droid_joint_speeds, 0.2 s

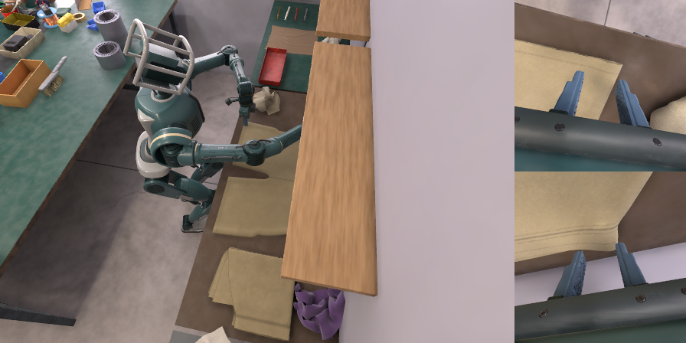R joints 90 12 -101 43 -112 62 59, 738 -184 817, 54 -19 -82, 34 94 0, 40. L joints 83 31 -82 117 87 -97 66, 368 75 828, 1 0 -100, 34 94 0, 42. Torso joints 255. Base. Camera 268 -916 1929, 8 52 -85, 99 -15 0

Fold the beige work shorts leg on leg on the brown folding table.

[-0.04, -0.04, 0.00, -0.10, 0.00, -0.05, -0.04, 0.64, -0.11, 0.01, -0.08, 0.00, -0.15, 0.08, -0.02, 0.63, 0.000, 0.000, 0.000, 0.00]
